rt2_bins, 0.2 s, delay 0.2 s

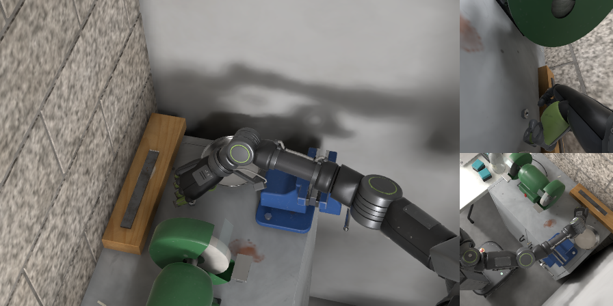R 683 -334 929, 34 -26 -90, 66 75 4, 21, tips 19 26 98, 20 75 98, 6 50 70, -12 46 64, -26 44 58. Camera 305 592 2421, 17 -57 -80, -97 -24 -3

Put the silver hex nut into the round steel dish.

0 128 128 121 128 128 128 192 128 128 128 128 128 128 128 128 128 128 128 128 128 128 128
